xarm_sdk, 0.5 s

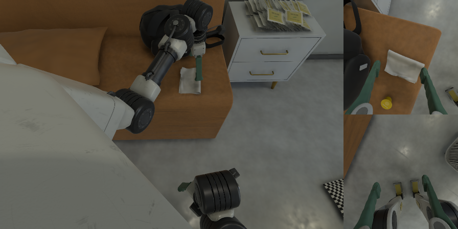R 352 19 469, -2 0 -100, 0 -100 0, 124. L 747 372 546, 18 1 -98, -62 -78 -12, 119. Camera 258 47 1111, 36 35 -86, 69 -72 0
right.set_servo_cartesian([351.5, 18.6, 468.9, -179.8, 1.2, 0.1])
right.set_gripper_position(850)
left.set_servo_cartesian([746.7, 371.6, 545.9, -172.9, -7.5, -39.4])
left.set_gripper_position(814)

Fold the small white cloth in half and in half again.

right.set_servo_cartesian([351.7, 18.6, 468.9, -179.8, 1.2, 0.1])
left.set_servo_cartesian([780.1, 397.4, 519.5, -177.2, -2.4, -46.0])
left.set_gripper_position(310)
